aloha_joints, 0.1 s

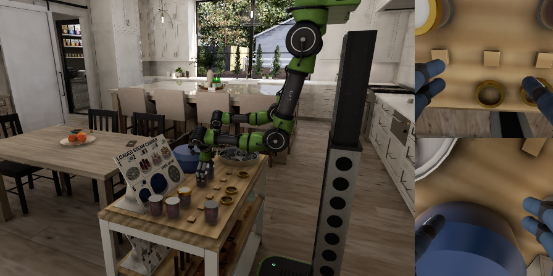R joints -7 15 73 -38 -76 -104, 580 -221 939, -1 1 -100, -46 89 2, 84, tips 0 -51 145, 12 50 147, -12 50 147. L joints 1 4 87 38 -94 87, 487 166 942, 0 3 -100, -7 -100 -3, 84, tips 0 51 145, 12 -50 146, -12 -50 147. Torso joints 828. Base. Camera 16 1293 1516, 36 -88 -29, -92 -38 0
[0.020, 0.076, 1.516, 0.665, -1.643, 1.510, 0.67, 0.000, 0.051, 0.145, 0.012, -0.050, 0.146, -0.012, -0.050, 0.147, -0.127, 0.256, 1.272, -0.657, -1.323, -1.823, 0.67, 0.000, -0.051, 0.145, 0.012, 0.050, 0.147, -0.012, 0.050, 0.147, 0.828, 0.000, 0.000, 0.000]

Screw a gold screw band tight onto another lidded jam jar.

[-0.153, -0.096, 1.699, 0.637, -1.369, 1.883, 0.67, 0.000, 0.051, 0.145, 0.012, -0.050, 0.146, -0.012, -0.050, 0.147, -0.127, 0.257, 1.269, -0.657, -1.321, -1.822, 0.67, 0.000, -0.052, 0.146, 0.012, 0.050, 0.147, -0.012, 0.050, 0.147, 0.828, 0.000, 0.000, 0.000]
